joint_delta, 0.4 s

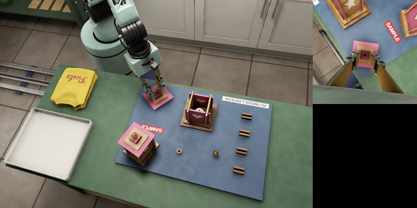R joints 43 16 141 6 11 -9, 420 -354 63, 18 -14 -97, -64 -77 0, 35. Torso joints 14. Camera 733 -916 1103, -25 42 -87, 95 29 -13

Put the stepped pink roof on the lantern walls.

R500486495491518509492
